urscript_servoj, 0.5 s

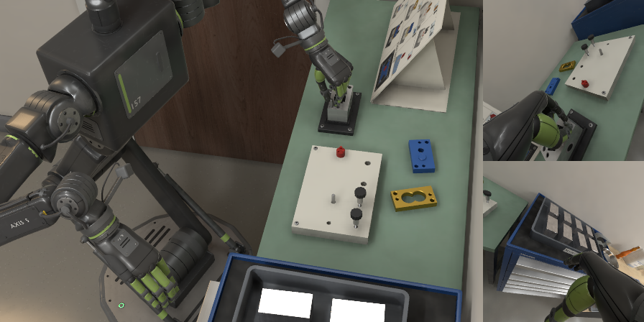R joints 12 83 10 125 76 -82 34, 401 -374 204, 0 0 -100, 100 0 0, 96, tips 15 -12 123, 21 106 124, 4 106 125, -13 107 122, -28 104 102. L joints 93 89 -103 132 57 -51 45, 397 312 83, 4 -2 -100, -98 18 -4, 2, tips 16 -34 123, 16 -59 124, 7 -45 63, -10 -43 56, -22 -42 51. Torso joints 419. Base. Camera 1031 -796 1302, -44 51 -74, 82 57 -10
servoj([0.2121, 1.4458, 0.1740, 2.1815, 1.3264, -1.4242, 0.5915]) # right
rq_move(0) # right
set_thumb([0.015, -0.012, 0.123]) # right
set_index([0.021, 0.106, 0.124]) # right
set_middle([0.004, 0.106, 0.125]) # right
set_ring([-0.013, 0.107, 0.122]) # right
set_little([-0.028, 0.104, 0.102]) # right
servoj([1.6149, 1.5491, -1.7891, 2.3096, 0.9950, -0.8952, 0.7848]) # left
rq_move(249) # left
set_thumb([0.016, -0.034, 0.123]) # left
set_index([0.016, -0.059, 0.124]) # left
set_middle([0.007, -0.045, 0.063]) # left
set_ring([-0.010, -0.043, 0.056]) # left
set_little([-0.022, -0.042, 0.051]) # left
set_torso([0.419])
set_base([0.000, 0.000, 0.0000])

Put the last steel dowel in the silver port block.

servoj([0.2130, 1.4471, 0.1718, 2.1806, 1.3267, -1.4225, 0.5914]) # right
servoj([1.6537, 1.5088, -1.7316, 2.3165, 1.0625, -0.9748, 0.7917]) # left
rq_move(232) # left
set_thumb([0.015, -0.030, 0.124]) # left
set_index([0.016, -0.064, 0.126]) # left
set_middle([0.007, -0.044, 0.071]) # left
set_ring([-0.010, -0.040, 0.063]) # left
set_little([-0.021, -0.039, 0.059]) # left
set_base([0.000, 0.000, -0.0001])
